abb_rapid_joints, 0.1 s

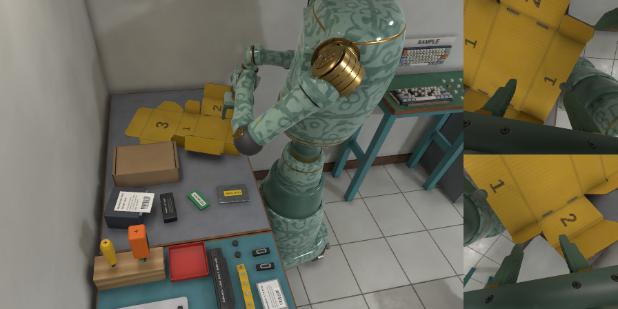R joints -1 23 -32 129 54 -127 10, 303 -174 126, 24 -1 -97, 94 -26 23, 57. L joints 41 11 -81 104 66 -105 38, 307 -47 112, 14 -17 -97, -98 -18 -11, 74. Torso joints 460. Base. Camera 229 1007 990, 5 -69 -72, -99 -13 6
T_ROB_R: MoveAbsJ [-1.3,23.1,-31.8,128.8,54.1,-127.4,10.1], vmax, fine, tool0;
T_ROB_R: g_MoveTo 57.1;
T_ROB_L: MoveAbsJ [40.7,11.3,-81.0,104.0,65.7,-105.3,37.7], vmax, fine, tool0;
T_ROB_L: g_MoveTo 74.0;
Set_torso [459.9];
Set_base [0.0,0.0,0.0];

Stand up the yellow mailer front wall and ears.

T_ROB_R: MoveAbsJ [-0.4,26.4,-35.7,128.1,52.4,-123.6,3.0], vmax, fine, tool0;
T_ROB_R: g_MoveTo 66.1;
T_ROB_L: MoveAbsJ [40.8,9.8,-83.2,99.8,64.0,-100.8,28.1], vmax, fine, tool0;
T_ROB_L: g_MoveTo 86.5;
